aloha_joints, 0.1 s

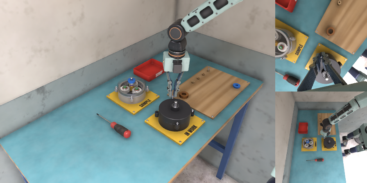R joints 10 39 18 96 -16 47 60, 553 29 957, 0 0 -100, -70 -71 0, 7. Torso joints 417. Base. Camera 83 720 1583, 56 -57 -60, -72 -70 -1
[0.175, 0.682, 0.318, 1.677, -0.275, 0.825, 1.045, 0.05, 0.417, 0.000, 0.000, 0.000]

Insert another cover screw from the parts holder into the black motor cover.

[0.171, 0.692, 0.314, 1.677, -0.278, 0.815, 1.048, 0.00, 0.417, 0.000, 0.000, 0.000]
